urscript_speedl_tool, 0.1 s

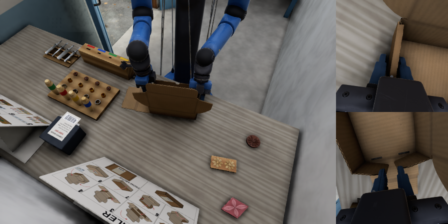R -97 694 523, 7 100 -5, -19 -3 -98, 23. L 124 747 473, -10 83 -55, -99 0 17, 25. Base. Camera 770, -1 86 51, 100 1 0

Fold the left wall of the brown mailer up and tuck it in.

speedl(in_tool([-0.090, -0.088, -0.050, 0.01, -0.05, 1.04]), a=5) # right
rq_move(245) # right
speedl(in_tool([0.000, 0.000, 0.000, 0.00, 0.00, 0.00]), a=5) # left
rq_move(174) # left
set_base([0.000, 0.000, 0.00])
